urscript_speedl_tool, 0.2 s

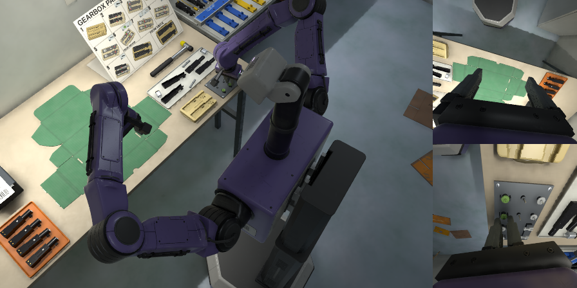R 55 1225 1018, 12 96 23, -90 0 44, 15. L -261 950 560, 0 100 0, -57 0 -82, 94. Base. Camera 1260, 0 86 50, 100 0 0

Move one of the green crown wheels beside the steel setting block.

speedl(in_tool([0.000, 0.000, 0.000, 0.00, 0.00, 0.00]), a=5) # right
rq_move(202) # right
speedl(in_tool([0.000, 0.000, 0.000, 0.00, 0.00, 0.00]), a=5) # left
rq_move(0) # left
set_base([0.000, 0.000, 0.00])
